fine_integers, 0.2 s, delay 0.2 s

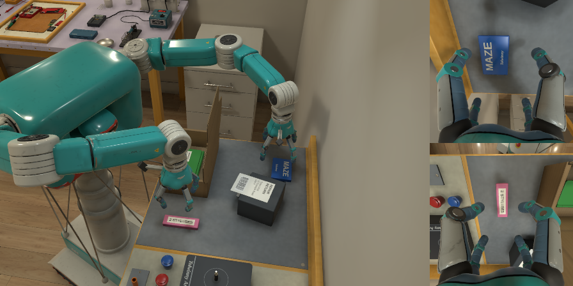R 486 -56 930, 0 0 -100, 35 94 0, 76, tips 0 -45 123, 44 0 123, 0 44 123, -44 0 123. L 602 316 885, 4 3 -100, -35 -94 -5, 121, tips 0 68 124, 67 0 123, 0 -67 124, -67 0 123. Base. Camera 933 -542 1735, -41 61 -68, 82 57 0
48565,-5583,93009,5508,30896,48,7551,0,-4463,12321,4444,0,12302,0,4429,12284,-4424,0,12284,60236,31566,88527,-30512,5538,-592,12095,0,6759,12368,6706,0,12314,0,-6675,12354,-6732,0,12333,0,0,0

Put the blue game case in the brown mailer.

48553,-5582,93013,5509,30903,46,7565,0,-4469,12319,4503,0,12283,0,4457,12286,-4457,0,12286,63032,30714,86340,-30482,5522,-706,12076,0,6666,12368,6690,0,12359,0,-6621,12367,-6673,0,12289,5,0,-2
